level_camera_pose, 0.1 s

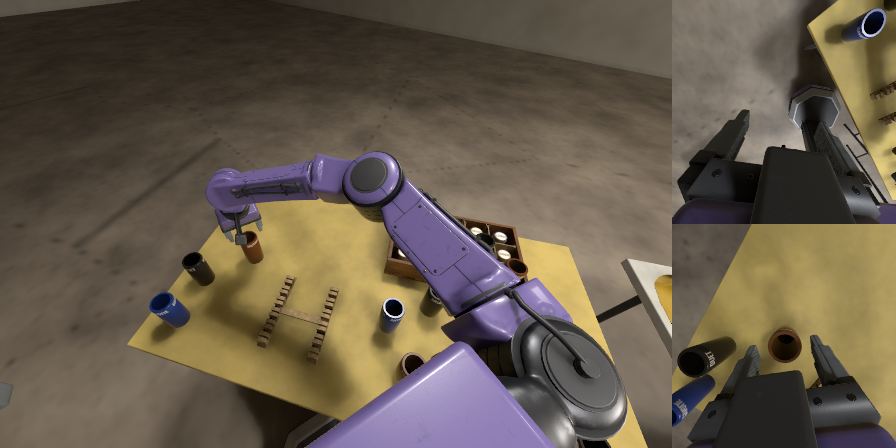R -263 569 473, -13 96 24, 87 0 49, 72. L -489 401 27, 0 100 0, 87 0 48, 94. Base. Head -29 49. Camera 703, 0 75 66, 100 0 0
R434642368487596524587500549072 L378600257500600500587500548094 B500500500 E500500

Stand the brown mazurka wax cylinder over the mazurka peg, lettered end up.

R434646368
